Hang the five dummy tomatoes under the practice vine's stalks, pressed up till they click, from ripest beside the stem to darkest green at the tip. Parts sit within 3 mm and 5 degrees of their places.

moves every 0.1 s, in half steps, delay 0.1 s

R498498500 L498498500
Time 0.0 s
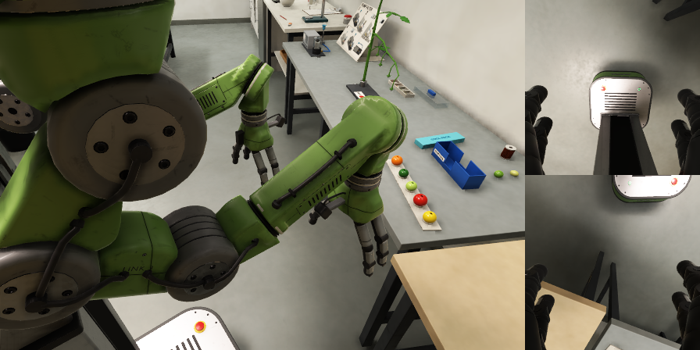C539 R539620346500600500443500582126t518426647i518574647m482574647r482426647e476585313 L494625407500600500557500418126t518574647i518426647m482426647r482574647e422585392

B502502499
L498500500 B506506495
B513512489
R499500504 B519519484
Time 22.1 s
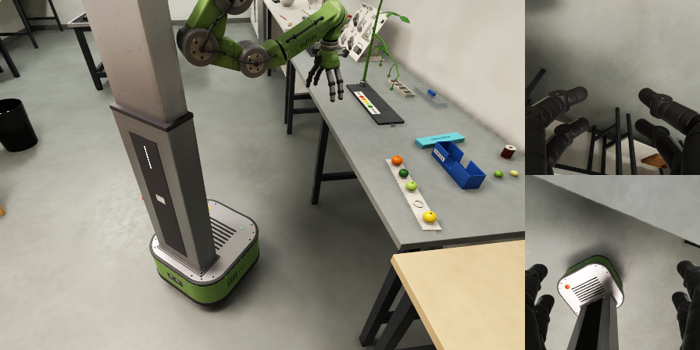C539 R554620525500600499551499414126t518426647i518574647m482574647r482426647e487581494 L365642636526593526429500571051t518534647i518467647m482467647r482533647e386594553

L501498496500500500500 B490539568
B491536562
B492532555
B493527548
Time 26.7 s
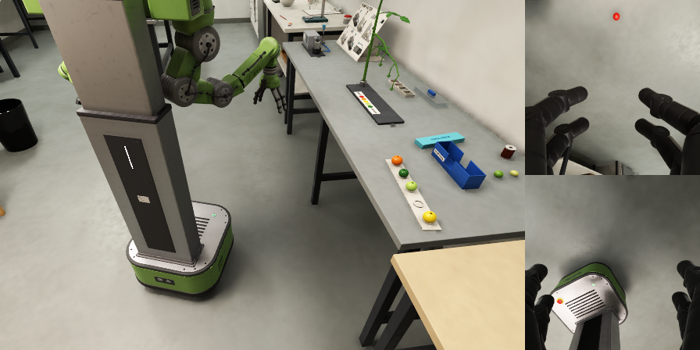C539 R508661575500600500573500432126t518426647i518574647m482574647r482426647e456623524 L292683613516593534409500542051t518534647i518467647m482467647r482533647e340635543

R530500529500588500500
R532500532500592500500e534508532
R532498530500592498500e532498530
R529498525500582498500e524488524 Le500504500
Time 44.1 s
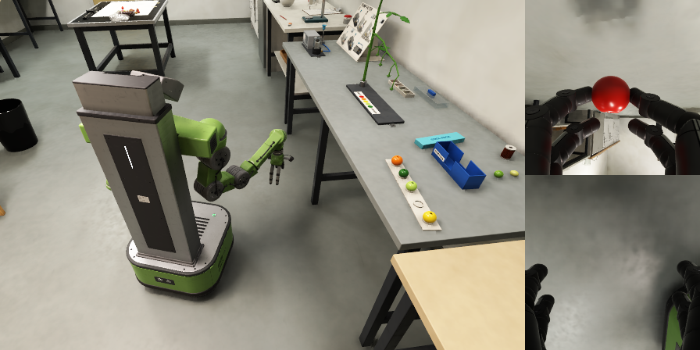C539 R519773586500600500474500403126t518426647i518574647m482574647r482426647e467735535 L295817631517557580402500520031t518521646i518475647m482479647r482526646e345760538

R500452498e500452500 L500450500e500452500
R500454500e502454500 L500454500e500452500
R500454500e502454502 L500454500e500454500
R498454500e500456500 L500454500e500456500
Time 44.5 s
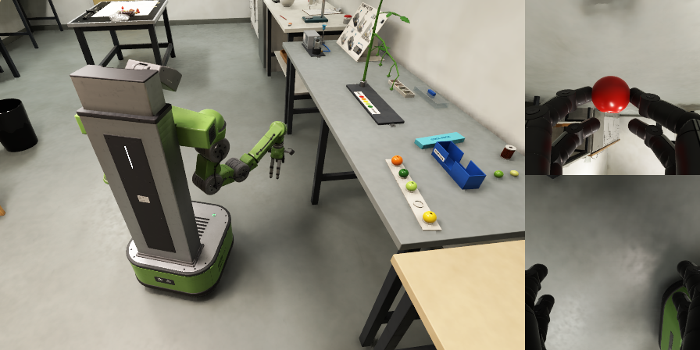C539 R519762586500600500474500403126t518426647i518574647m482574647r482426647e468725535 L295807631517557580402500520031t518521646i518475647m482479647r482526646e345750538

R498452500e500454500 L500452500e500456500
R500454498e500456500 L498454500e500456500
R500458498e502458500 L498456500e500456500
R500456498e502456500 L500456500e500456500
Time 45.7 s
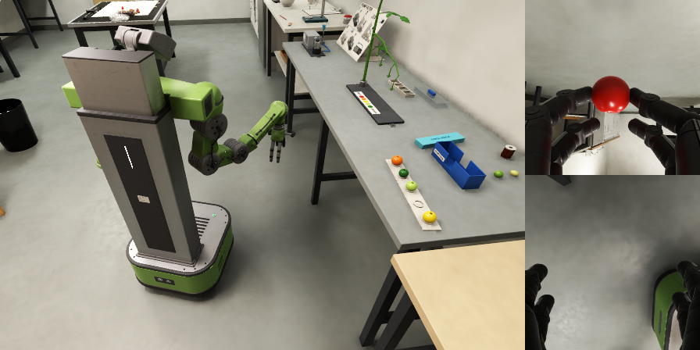C539 R519735586500600500474500403126t518426647i518574647m482574647r482426647e468697535 L295779631517557580402500520031t518521646i518475647m482479647r482526646e345723538

R500456500e502456500 L500456498e500456500
R500454500e502454500 L500452498e500456500
R498456498e500456500 L498456500e500456500
R498456498e500456500 L498456500e500456500
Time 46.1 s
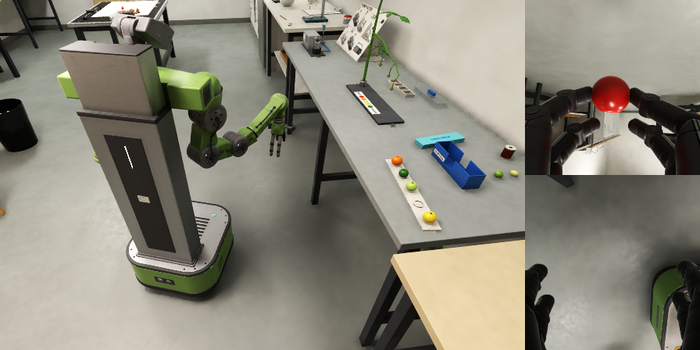C539 R519725586500600500474500403126t518426647i518574647m482574647r482426647e468688535 L295770631517557580402500520031t518521646i518475647m482479647r482526646e345713538

R500454498e502456500 L500456500e500456500
R500454500e502456502 L500454500e500456500
R500456500e502458500 L500456498e500458500
R500458498e500458500 L500456498e500458500
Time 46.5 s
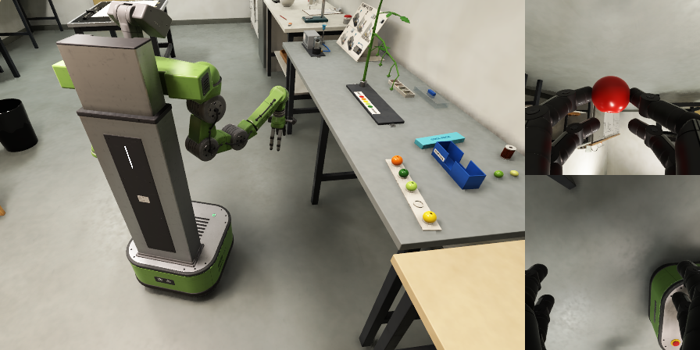C539 R519716586500600500474500403126t518426647i518574647m482574647r482426647e468679535 L295761632517557580402500520031t518521646i518475647m482479647r482526646e345704538

R500456498e500456500 L500456500e500458500
R498456498e500456500 L500456500e500458500
R498456500e500458500 L500456500e500458500
R500460500e502460502 L500458498e500458500
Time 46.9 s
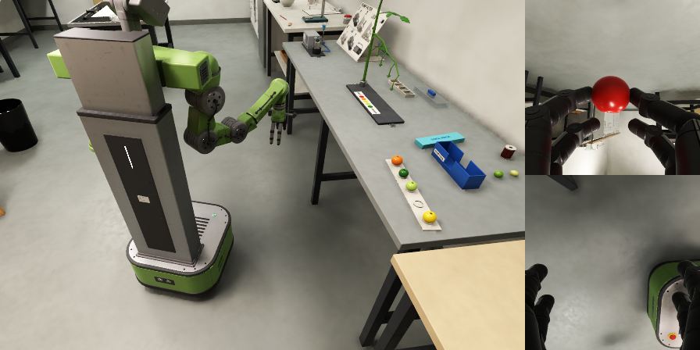C539 R519707586500600500474500403126t518426647i518574647m482574647r482426647e467670535 L295752632517557580402500520031t518521646i518475647m482479647r482526646e345695538

R500458500e502458502 L498458498e500458500
R500458498e500458500 L498458498e500458500
R498458498e500460500 L500458500e500458500
R500462498e500464500 L500464500e500460502
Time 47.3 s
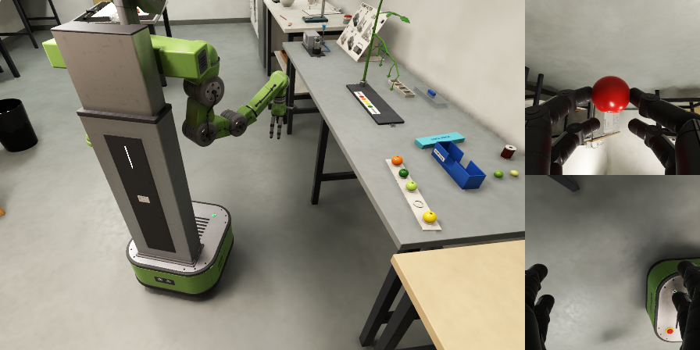C539 R519699586500600500474500403126t518426647i518574647m482574647r482426647e467661535 L295743631517557580402500520031t518521646i518475647m482479647r482526646e345687538

R500470498e500468500 L500470500e498464502
R500476498e500474500 L500476500e498470502
R498482500e500482500 L500482498e500478500
R500488500 L500488498
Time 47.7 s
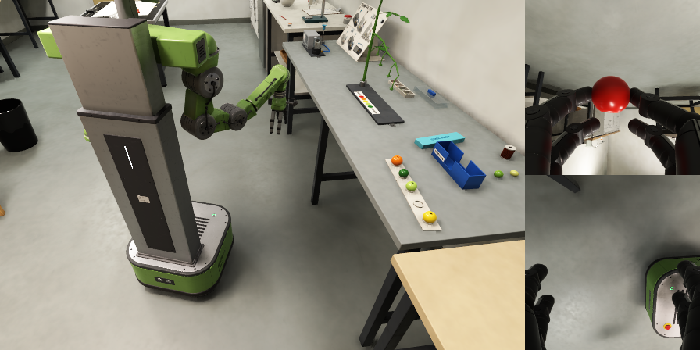C539 R519693586500600500474500403126t518426647i518574647m482574647r482426647e467654535 L295737632517557580402501520031t518521646i518475647m482479647r482526646e345679539

hold
R500498498
hold
hold
R498496498e500496500 Le500498500
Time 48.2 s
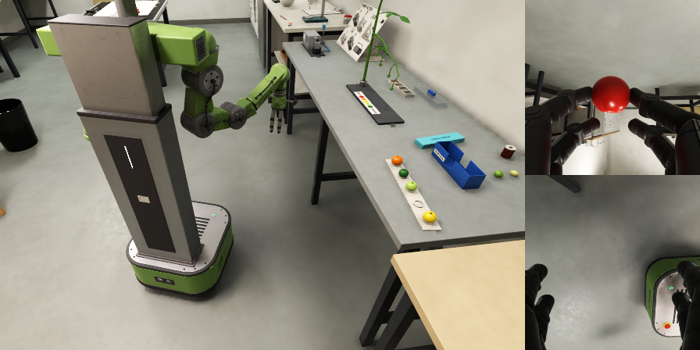C539 R519691586500600500474500403126t518426647i518574647m482574647r482426647e467653535 L295736632517557580402500520031t518521646i518475647m482479647r482526646e345678539

R498490498e500490500 L498492500e500492500
R500482500e502484502 L498482500e498482502
R500474500e502474502 L498472498e500474500
R500466498e502466500 L500464498e502468498
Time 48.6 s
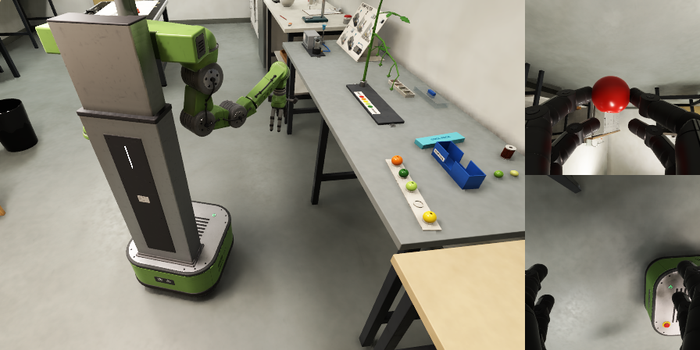C539 R519689586500600500474500403126t518426647i518574647m482574647r482426647e467651535 L295733632517557580402500520031t518521646i518475647m482479647r482526646e345676539

R498458498e500460500 L500458498e502466498
R500454498e502458502 L500454500e502464498
R500456498e502458502 L500456500e502462498
R500458498e502460502 L500458500e500460500
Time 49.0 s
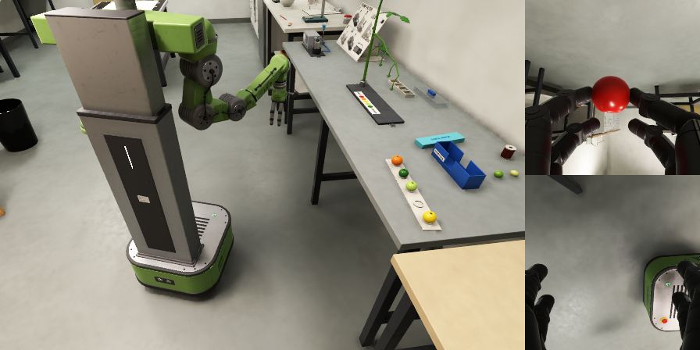C539 R519680586500600500474500403126t518426647i518574647m482574647r482426647e467644535 L295725632517557580402500520031t518521646i518475647m482479647r482526646e345669538

R498460498e500460500 L500460498e500460500
R498458500e500460500 L500460498e500460500
R498460500e502460502 L500460498e500460500
R500458498e502460502 L500458500e500460500
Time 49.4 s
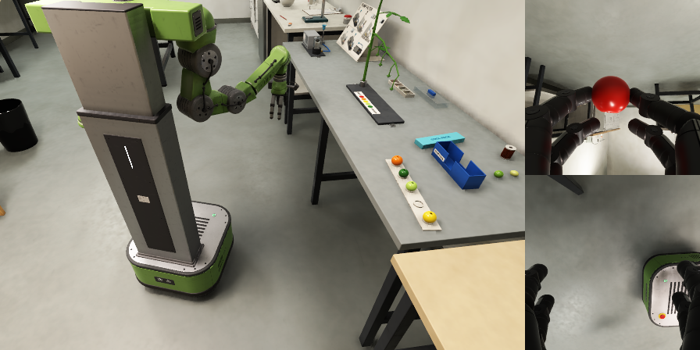C539 R519672586500600500474500403126t518426647i518574647m482574647r482426647e467635535 L295716632517557580402500520031t518521646i518475647m482479647r482526646e345661538

R500460498e502460500 L500458500e500460500
R500460498e502460500 L498460498e500460500
R500460498e500460500 L498462498e500462500
R500460498e502460500 L500460498e500462500
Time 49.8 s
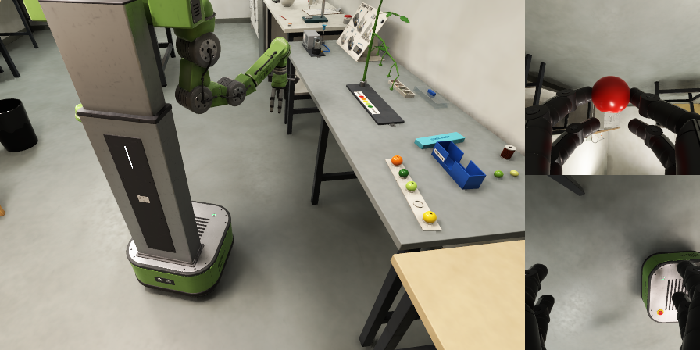C539 R519664586500600500474500403126t518426647i518574647m482574647r482426647e467627535 L295708631517557580402500520031t518521646i518475647m482479647r482526646e345653538

R498460498e500462500 L500458500e500462500
R498462498e500464500 L500462500e500462500
R500462500e502462502 L500462498e500462500
R500460500e502460502 L500460498e500462500
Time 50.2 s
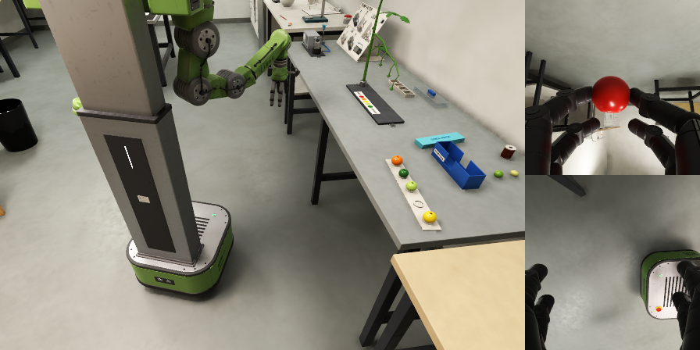C539 R519656586500600500474500403126t518426647i518574647m482574647r482426647e467619535 L295700632517557580402500520031t518521646i518475647m482479647r482526646e345645538

R500460498e502460500 L498460498e500462500
R498464498e500464500 L498464498e500462500
R498462498e500464500 L500464498e500462500
R498462498e502464500 L500462500e500462500
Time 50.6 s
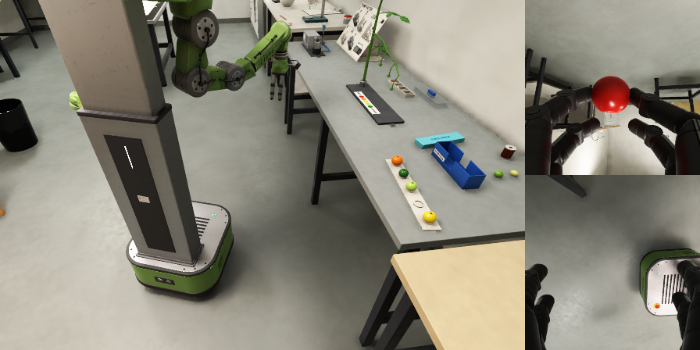C539 R519648586500600500474500403126t518426647i518574647m482574647r482426647e467611535 L295692631517557580402500520031t518521646i518475647m482479647r482526646e345637538

R500462498e502462500 L500462500e500464500
R500462498e502462502 L498462500e500464500
R500462498e502464502 L500462498e500464500
R500464498e502466500 L500464498e500464500
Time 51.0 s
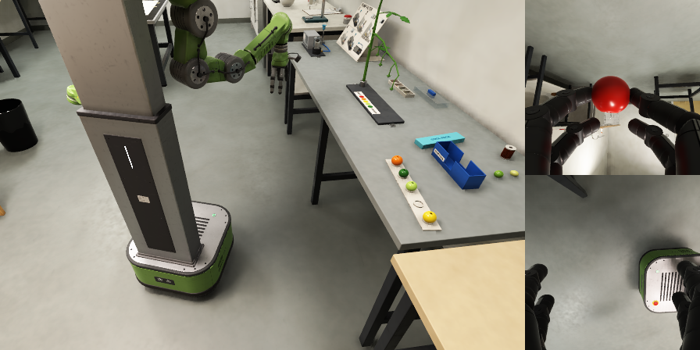C539 R519640586500600500474500403126t518426647i518574647m482574647r482426647e467603535 L295684632517557580402500520031t518521646i518475647m482479647r482526646e345629538

R498464498e500464500 L500464498e500464500
R498462498e500462500 L498462498e500464500
R498462498e502464502 L498462498e500464500
R500462498e502464502 L500462498e500464500
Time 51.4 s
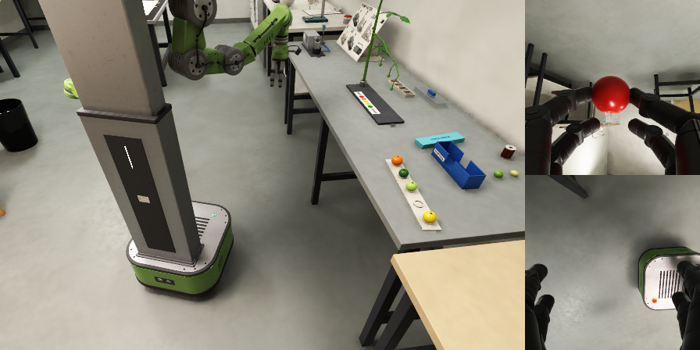C539 R519633586500600500474500403126t518426647i518574647m482574647r482426647e467596535 L295677631517557580402500520031t518521646i518475647m482479647r482526646e345621538

R500464500e502464502 L500464500e500464500
R500464498e502464502 L500464500e500464500
R498464498e500464500 L500464498e500464500
R498468498e500468500 L500468498e500464500
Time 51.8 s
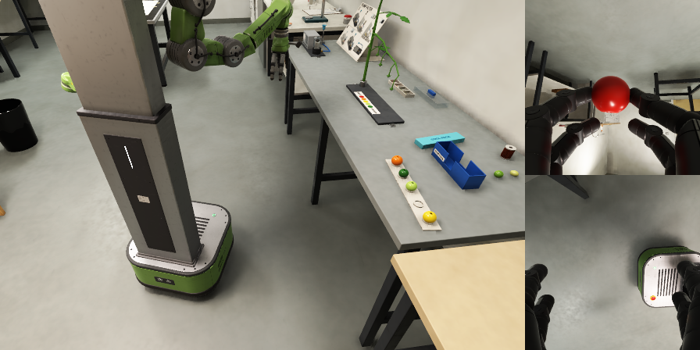C539 R519625586500600500474500403126t518426647i518574647m482574647r482426647e468588535 L295670632517557580402500520031t518521646i518475647m482479647r482526646e345614538

R498478498e500474500 L498476498e495466503
R500488498e500484500 L498486498e498480502
Re500492500
hold
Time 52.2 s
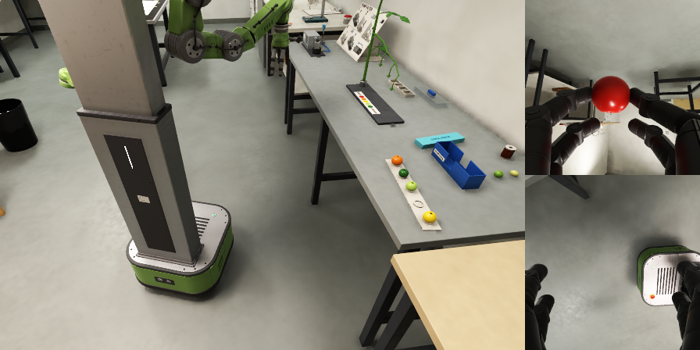C539 R519621586500600500474500403126t518426647i518574647m482574647r482426647e467583535 L295666631517557580402500520031t518521646i518475647m482479647r482526646e345607539

L500498500
hold
hold
L497490505
L492480517
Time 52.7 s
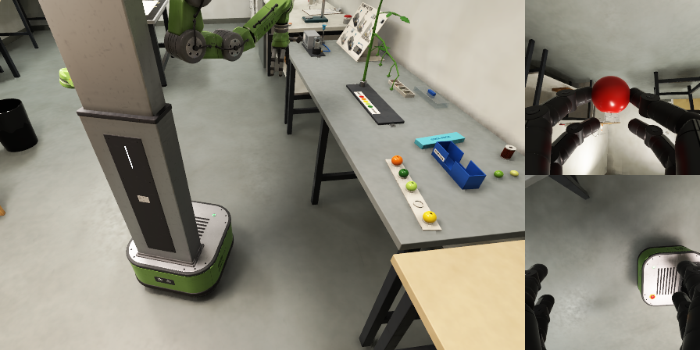C539 R519621586500600500474500403126t518426647i518574647m482574647r482426647e467583535 L295666632517557580402501520031t518521646i518475647m482479647r482526646e345608539

L484464533500498500500
L478450546
L470436561500496502500
L468428571500496500500
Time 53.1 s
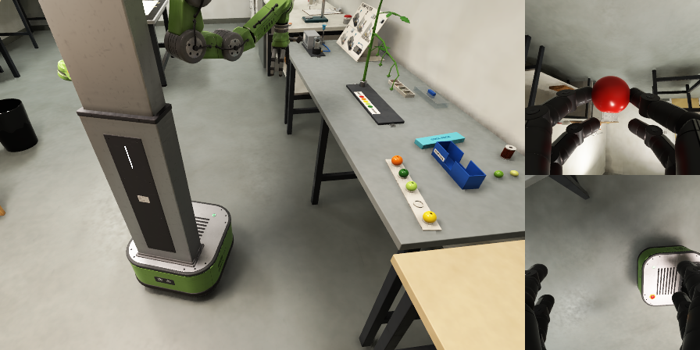C539 R519621586500600500474500403126t518426647i518574647m482574647r482426647e467583535 L292658640516557580402500519031t518521646i518475647m482479647r482526646e341606542

L465422576500496500500
L465422576500496500500
L467420577502494500500
L467422575
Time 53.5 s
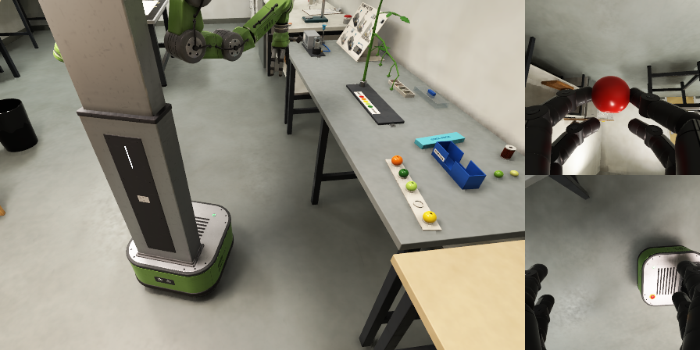C539 R519621586500600500474500403126t518426647i518574647m482574647r482426647e467583535 L284642656513557581401500516031t518521646i518475647m482479647r482526646e333602551

L468424571500496502500
L469428567500496502500
L474442554500496500500
L480454543500496500500
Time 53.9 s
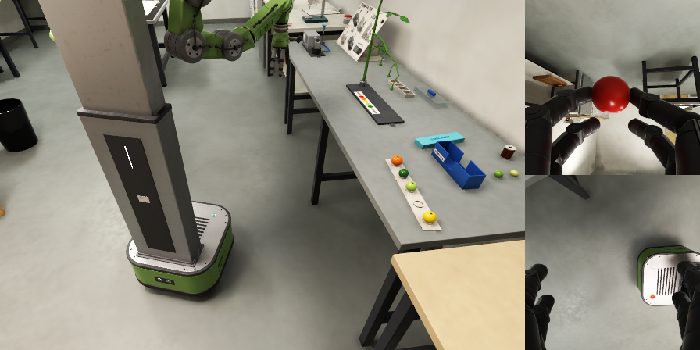C539 R519621586500600500474500403126t518426647i518574647m482574647r482426647e467583535 L278627671511557581401500513031t518521646i518475647m482479647r482526646e324595562

L488468528
L493478515
L497488505
hold
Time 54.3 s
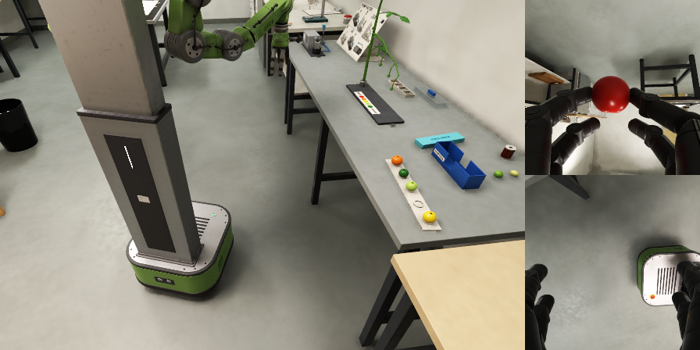C539 R519621586500600500474500403126t518426647i518574647m482574647r482426647e467583534 L275622677510557581401500512031t518521646i518475647m482479647r482526646e320591568

hold
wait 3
R500498498 L501496496
hold
hold
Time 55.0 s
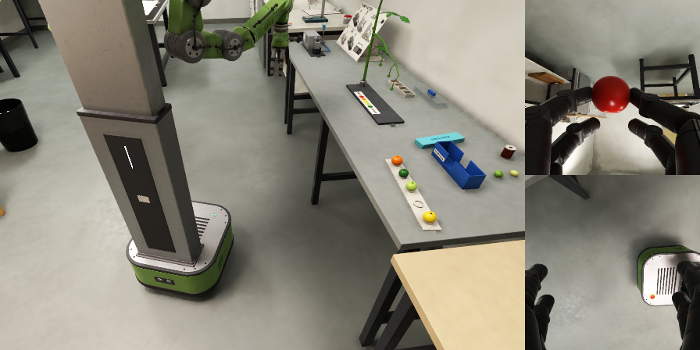C539 R519621586500600500474500403126t518426647i518574647m482574647r482426647e467583534 L275621677510557581401500512031t518521646i518475647m482479647r482526646e320591568

hold
B500499499
B501496493
L503498497 B502492485
B502487476
